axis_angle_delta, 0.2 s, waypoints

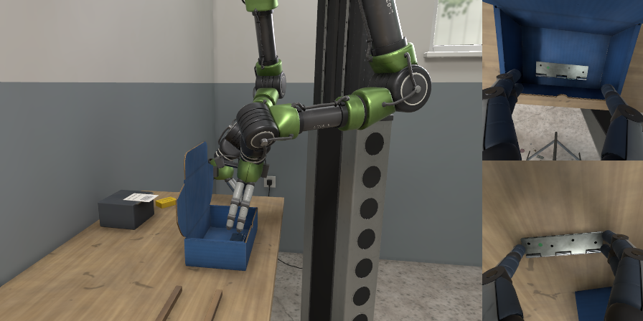R 233 -151 15, 1 4 -100, -81 59 1, 117, tips 0 -68 145, 12 67 146, -12 67 146. L 265 121 92, 18 -11 -98, -50 -87 0, 124, tips 0 71 145, 12 -70 147, -12 -70 147. Base. Camera 537 850 396, -34 -91 -22, -94 35 0

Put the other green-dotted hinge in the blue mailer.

right position: -0.1 0.0 -0.4; rotation: -0.51 0.80 -0.31 0.1; gripper: 10.2; thumb: 0.0 2.9 0.3; index: 0.0 -2.2 0.3; middle: 0.0 -2.4 0.3
left position: -0.1 0.1 0.8; rotation: 0.19 0.96 -0.22 0.2; gripper: 12.4; thumb: 0.0 0.0 0.0; index: 0.0 0.0 0.0; middle: 0.0 -0.1 0.0
base: 0.0 0.0 0.0
